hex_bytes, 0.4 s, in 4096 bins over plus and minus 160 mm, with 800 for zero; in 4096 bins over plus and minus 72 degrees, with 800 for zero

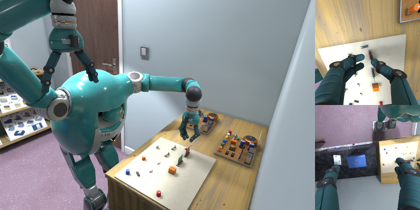R -240 176 542, 0 100 0, 61 0 79, 126, tips 0 -75 146, 12 74 147, -12 74 147. L 184 526 819, 2 100 0, 70 -1 -71, 15, tips 0 17 146, 12 -15 146, -12 -15 146. Base. Camera 624, 2 40 92, 100 -5 0

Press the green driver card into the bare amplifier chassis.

800800800800800800000800800800800800800800800800474918860803803700E1C800800800800800800800800800800800800
